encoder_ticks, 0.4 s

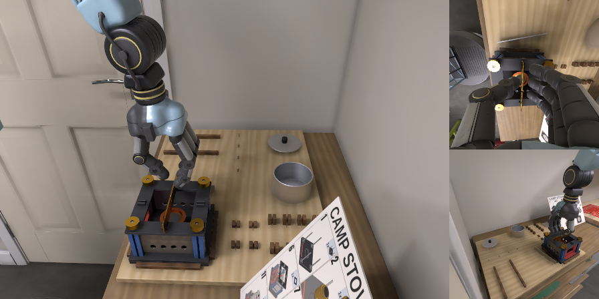R joints -38 28 -30 130 32 23 -10, 564 97 171, 10 -1 -99, 99 -13 11, 15, tips 0 -20 175, 30 18 178, 0 19 178, -30 18 178. Torso joints 590. Base. Camera 646 -483 634, 5 81 -58, 100 -7 -2
1615,2368,1705,3523,2407,2307,1940,15,0,-20,175,30,18,178,0,19,178,-30,18,178,590,0,0,2048

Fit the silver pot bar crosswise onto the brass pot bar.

1615,2370,1705,3522,2407,2308,1940,30,0,-31,180,30,33,182,0,29,182,-30,33,182,590,0,0,2048
